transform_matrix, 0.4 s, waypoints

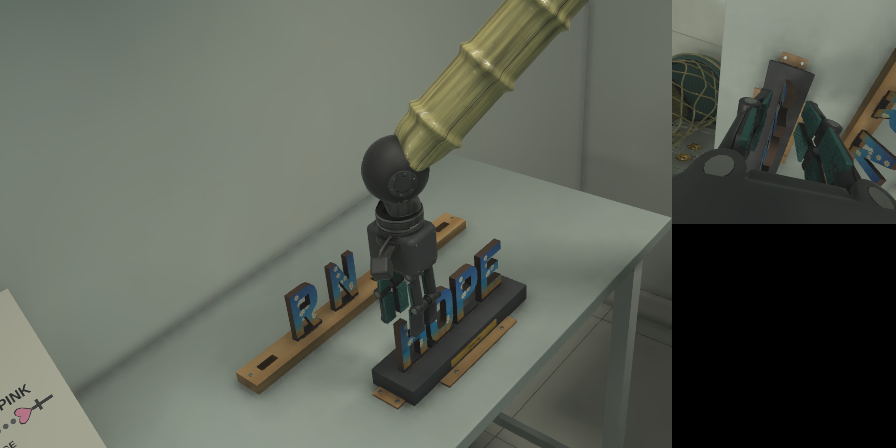R 726 27 985, 0 0 -100, 87 -49 0, 40. Camera 532 886 1704, 26 -80 -54, -96 -24 -12
matrix: 0.486 0.874 -0.001 0.726 0.874 -0.486 0.004 0.027 0.003 -0.002 -1.000 0.985; gripper: 0.040

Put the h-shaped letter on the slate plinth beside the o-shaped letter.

matrix: 0.486 0.874 -0.003 0.726 0.874 -0.486 0.004 0.027 0.002 -0.005 -1.000 1.057
